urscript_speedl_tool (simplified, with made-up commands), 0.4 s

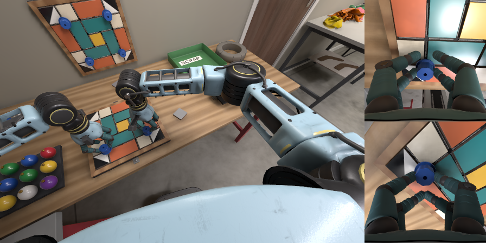R -147 477 286, 0 100 0, -99 0 16, 23, tips 19 -20 130, 19 19 130, -19 4 125, -19 -6 125. L -312 479 202, 0 100 0, 87 0 50, 19, tips 19 20 130, 19 -15 128, -19 -20 130, -19 20 130. Base. Head -14 57. Camera 531, 0 84 54, 100 0 0

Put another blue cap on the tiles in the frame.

right: speedl(in_tool([0.000, -0.001, 0.001, 0.00, 0.00, 0.00]), a=5)
right: rq_move(237)
right: set_thumb([0.000, 0.003, -0.003])
right: set_index([0.000, -0.003, -0.005])
right: set_middle([0.000, -0.002, -0.005])
right: set_ring([0.000, 0.005, -0.005])
left: speedl(in_tool([0.000, 0.000, 0.000, 0.00, 0.00, 0.00]), a=5)
left: rq_move(255)
left: set_thumb([0.000, 0.000, -0.001])
left: set_index([0.000, -0.001, 0.001])
left: set_middle([0.000, 0.003, -0.003])
left: set_ring([0.000, -0.003, -0.001])
set_base([0.000, 0.001, 0.001])
set_head([0.00, 0.00])
